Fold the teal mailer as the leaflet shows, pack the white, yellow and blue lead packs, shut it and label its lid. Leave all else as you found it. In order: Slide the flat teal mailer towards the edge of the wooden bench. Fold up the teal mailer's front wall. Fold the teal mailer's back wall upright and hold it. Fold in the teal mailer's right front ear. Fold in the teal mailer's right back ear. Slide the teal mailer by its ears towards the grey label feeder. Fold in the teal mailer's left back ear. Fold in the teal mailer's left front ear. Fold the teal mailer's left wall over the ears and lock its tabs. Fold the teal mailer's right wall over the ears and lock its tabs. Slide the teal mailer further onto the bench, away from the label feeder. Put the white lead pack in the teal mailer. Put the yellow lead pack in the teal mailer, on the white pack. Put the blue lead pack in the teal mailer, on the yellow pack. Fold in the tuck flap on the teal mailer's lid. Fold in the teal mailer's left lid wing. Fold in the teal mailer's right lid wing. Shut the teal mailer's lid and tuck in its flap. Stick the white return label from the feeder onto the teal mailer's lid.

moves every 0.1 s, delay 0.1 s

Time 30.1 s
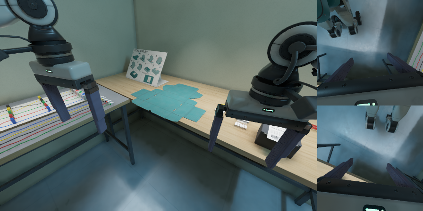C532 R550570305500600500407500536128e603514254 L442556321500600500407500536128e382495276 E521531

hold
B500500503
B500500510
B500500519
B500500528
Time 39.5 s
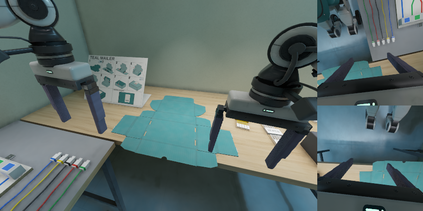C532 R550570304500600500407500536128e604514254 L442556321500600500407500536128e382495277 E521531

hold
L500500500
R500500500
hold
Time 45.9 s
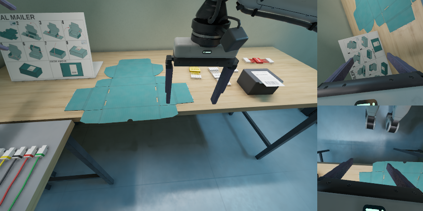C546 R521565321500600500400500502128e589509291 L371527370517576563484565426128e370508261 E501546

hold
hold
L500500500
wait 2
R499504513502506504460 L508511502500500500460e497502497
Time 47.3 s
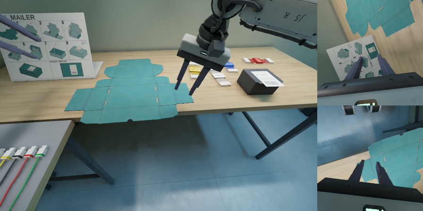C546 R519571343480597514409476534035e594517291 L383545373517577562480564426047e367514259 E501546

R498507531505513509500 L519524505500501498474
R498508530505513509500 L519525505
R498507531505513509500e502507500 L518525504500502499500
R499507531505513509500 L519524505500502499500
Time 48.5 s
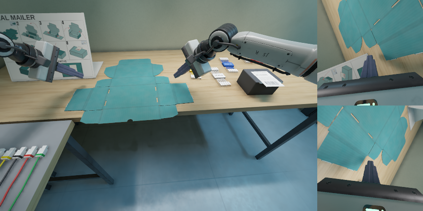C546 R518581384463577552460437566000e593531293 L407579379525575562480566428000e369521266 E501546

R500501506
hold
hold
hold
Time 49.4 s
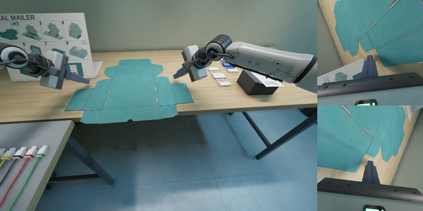C546 R518587388463574556467433567000e592534294 L410587379525575562480566428000e369523267 E501546

R500508499 L500507499
hold
hold
R507502488497502505500 L507503489497499494500
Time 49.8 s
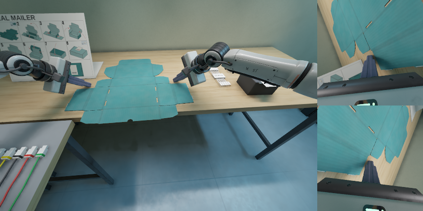C546 R518590388463574556467433567000e593536294 L410590378525574562480567428000e369524267 E501546

R514502476494504511500 L514503478496498488500
R518502471492505512500 L518503471495497486500
R518502471492505512500 L519503472494497486500e492504484
R517502472493504512500 L519503473494497486500e493504485
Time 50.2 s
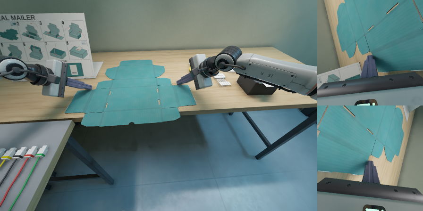C546 R523590380457572554479434572000e602538288 L415590371533572561491567426000e366526262 E501546

R517502473493504511500 L518503473494498487500e493505484
R511502477494503507500 L513503477495499492500
R505502482 L507503481
R501503488 L503504487
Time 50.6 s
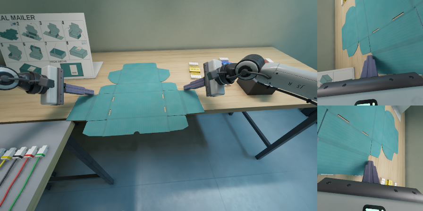C546 R529590369449569551494437578000e613540278 L421590361543569559505563423000e363528255 E501546

R500503493 L501504492
hold
R500501498498500501540 L501503497498500498500
R502494501494502505540 L500499499494501493500
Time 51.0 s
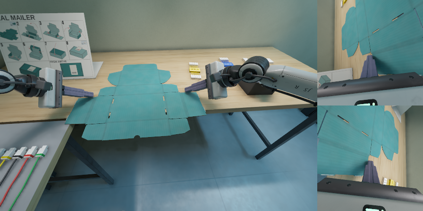C546 R529590366449569551494438578000e614540276 L421590358543569558505563422000e362528252 E501546

R504485505489504509540 L500494501490502488500
R505481505487505511540 L500489504490502485500
R504483500487506511540 L500487505491503484500
R502489492487506511531 L500487505491503485500
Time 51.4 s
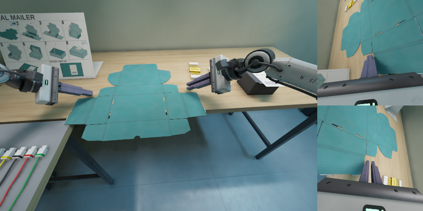C546 R531585367443569544505449586019e614539277 L421587359555567550513552415000e363529254 E501546

R501494485487506511500 L501486505490502485500
R500498480487506511500e508499491 L500486505490502484500
R500499479487506511500 L500487505491502484500
R500498479487506511500 L500487504491502485500
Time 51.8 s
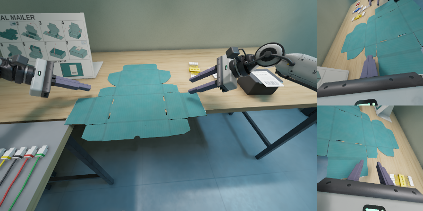C546 R532581361435567536521470593050e616539274 L421581361572559537520534408000e366530262 E501546

R500498478486505511500 L500487503490501485540
R500498479486505511500 L500489502489500486540
R499498479487506511500 L501491501488499488540
R499498479487506511500 L502491500487499488540
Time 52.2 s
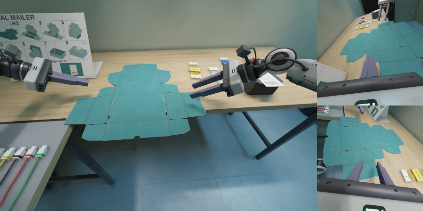C546 R532580352427562529532494594050e620540268 L421576362584546528524515404000e370533269 E501546

R500497479487506512500 L501491499487499488540
R500498480487505512500e505503491 L501492499487498489532e508502511
R500498480487505511500 L502492499487498489500
R500497479487506511500 L501492499487498489500
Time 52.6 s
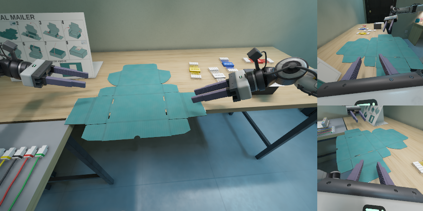C546 R531579343419554525540518590050e624542262 L422572362591535521526491404070e374534275 E501546

R501497479487506511500 L501492498487499488500
R501497480487505511500 L501492499487499488500
R500497480487505511500 L502492500487499488500
R500497480487506511500 L501492499487498489500
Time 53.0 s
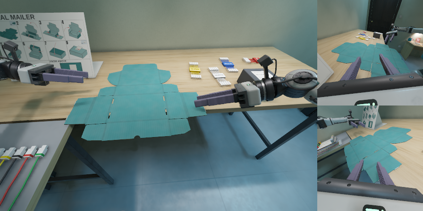C546 R532578334413544522543543580050e628542254 L422568361596523517524467409070e377537279 E501546

R500498480487506511500 L501492499487498489500
R500498480487506511500 L501491499487499488500
R501498481487505511500 L501492500487499488500
R500499482487505512500 L500492500487498489500
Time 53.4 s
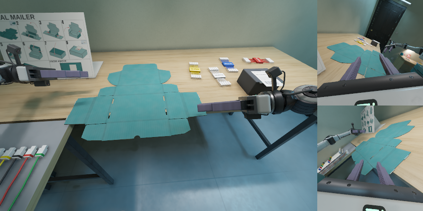C546 R532577325409534523540564565050e631542245 L423564361598509516518445418070e379540280 E501546

R498501482487506512500 L500491500487498489500
R497504483487506511500 L500491500487499488500
R496506483487505510500 L501493500487499489500
R494509484487505511500 L501496500492499493500
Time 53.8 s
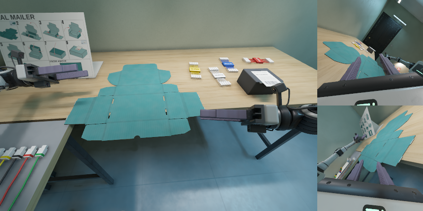C546 R531577317406522526532582547050e632542238 L423560361598495518509427432070e378543280 E501546

R494511485487506511500
R494511485487506511500
R493511485487505511500
R493511485487505511500
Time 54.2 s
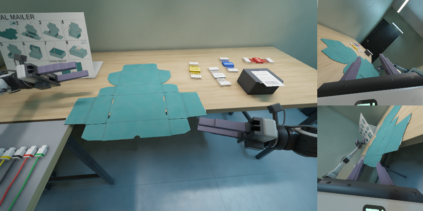C546 R528581310406512531521594527050e633542234 L423559361598490520505422437070e378544279 E501546

R494512485487506511500
R494512485488506511500
R494511487488505510500
R496506492492503506500
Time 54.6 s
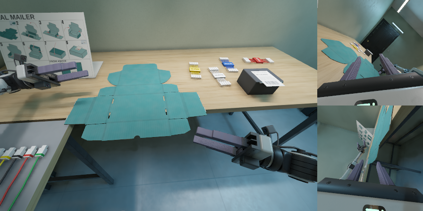C546 R526587304408502538505600507050e633545233 L423559361598490520505422437070e378544279 E501546

hold
hold
hold
R482507507500500500470
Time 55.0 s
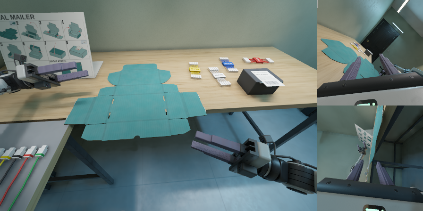C546 R524588302409500540500600499050e632546233 L423559361598490520505422437070e378544279 E501546

R464512514
R463508515
R470503514e489521521
R474501514
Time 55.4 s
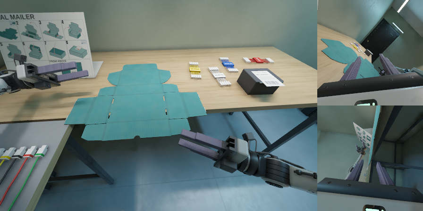C546 R513591306408500540499600500048e629557240 L423559361598490520505422437070e378544279 E501546

R475500513
R475500513
R476500513
R485500508
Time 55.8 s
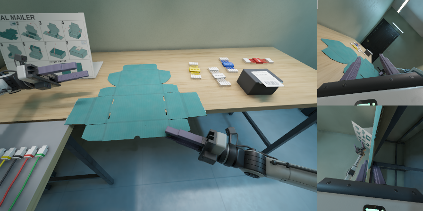C546 R501592312408500540500600500020e623565248 L423559361598490520505422437070e378544279 E501546

hold
hold
R501500500500500500480
hold
R500500500
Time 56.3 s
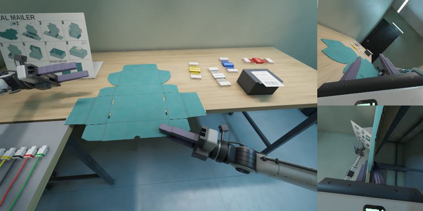C546 R498592314408500540500600500020e621568251 L423559361598490520505422437070e378544279 E501546

hold
hold
hold
hold
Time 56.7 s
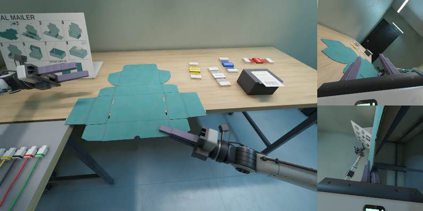C546 R498592314408500540500600500002e621568251 L423559361598490520505422437070e378544279 E501546

hold
R500506500508500500500
R500511501516500501500
R500514501518500501500
R500513502517500501500
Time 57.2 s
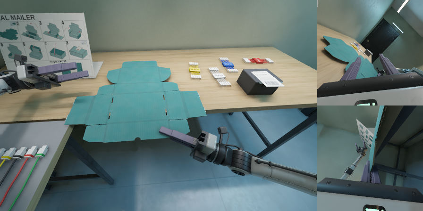C546 R498595314409492540498599516003e619572250 L423559361598490520505422437070e378544279 E501546

R499513504517500501500
R499513505517500501500
R500512505516500500500e488512507
R500511504514500500500e488510508
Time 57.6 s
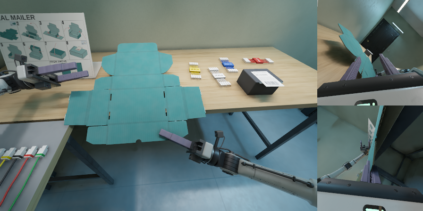C546 R498600316409479536496590542003e613580251 L423559361598490520505422437070e378544279 E501546

R499510505513500500500e488510507
R499509505512500500500e488509506
R499508505512500500500e488508507
R499507505511500500500
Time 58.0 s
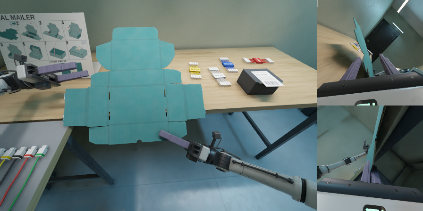C546 R497604318409471531495579561002e608584254 L423559361598490520505422437070e378544279 E501546

R499505503
R500502501501500499500
hold
hold
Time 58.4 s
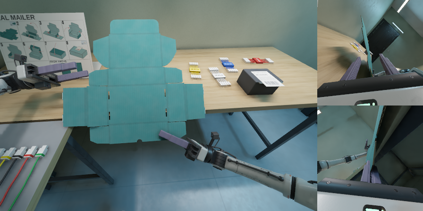C546 R497605319410468528495574567002e604587255 L423559361598490520505422437070e378544279 E501546

L522509502498506504500
L545516503497511509500
R500501501 L556516502497512510500e522493524
L553511500498511509460e521491520
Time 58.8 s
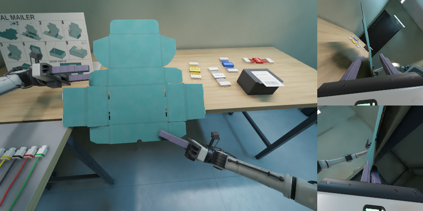C546 R497605319410468528495574567002e604587255 L436564362600499509505421439070e382544284 E501546

L548507500499509507460e518493515
L540505499499506505460e512494510
L523503499
L507500500500501501460
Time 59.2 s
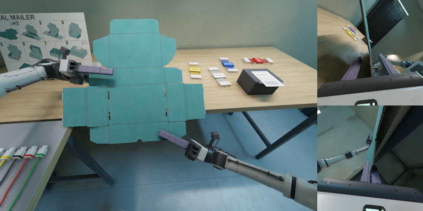C546 R497605319410468528495574567002e604587255 L455567361600508497505420440056e390541291 E501546

L499500501500500500479
L499500501500500500473
hold
hold
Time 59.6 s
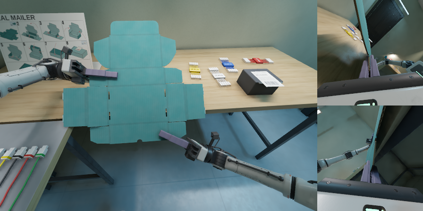C546 R497605319410468528495574567002e604587256 L455567361600508497505420440003e391541291 E501546

hold
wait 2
R501498498492500499500 L501502501505500500500
R503494496484499498500 L503503502510500500500
R505492495482499498500 L504505503513500501500
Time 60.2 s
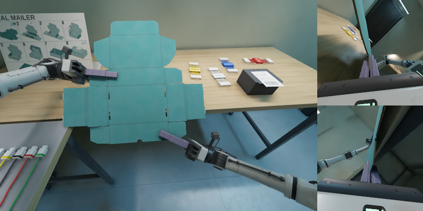C546 R497605318410470530495577564002e606586255 L455567361600509497505422437003e391541291 E501546

R505492495482500498500 L505506503515500501500
R505491496482499498500 L505507502517500501500
R506491497483499499500 L506507502518500501500
R505491497483499499500 L506509501519500501500
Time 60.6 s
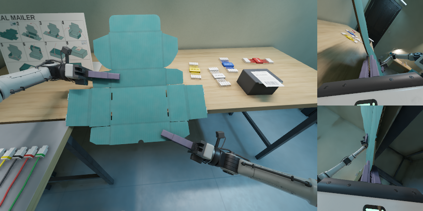C546 R500601316409482536497592540003e614579251 L457569363600510499506437422003e390542291 E501546

R505490497482500499500 L506509500519500501500
R505490498482500499500 L506509499518500501500
R505490499482500499500 L506509498518500501500
R505490500482500499500 L506510497517500501500e494501495
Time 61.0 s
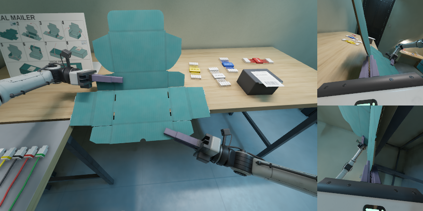C546 R502597315408493540499599515003e620571249 L460573363599512502507460408003e389544289 E501546

R505491501482500499500 L506510497516500501500
R505491502482500499500 L506508497515500501500
R504492502481500499500 L506508497513501501500
R504492502481500499500 L506508497511501500500
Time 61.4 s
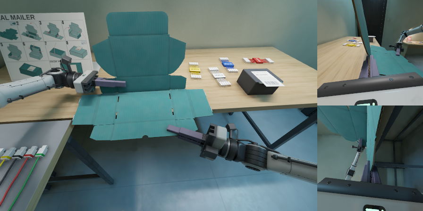C546 R505592315408506539501599488003e625560250 L462577361599513506508484402003e386545287 E501546

R504493502481500499500 L506507496510501500500
R504494502482500498500 L506505496508501500500
R504494503482500498500 L506503497507501500500
R503495504481500499500 L505502498
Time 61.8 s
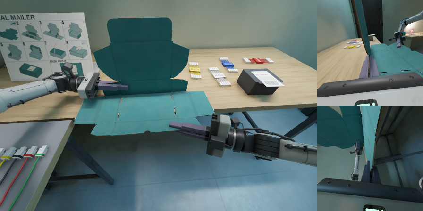C546 R507588316408518536503592462003e627548253 L464580360599513508508498400003e385547285 E501546

R502495504481500499500 L504502499502500499500
R502496504481500499500 L504501499
R502496505482500499500 L504501499
R501497505482500499500 L503501500
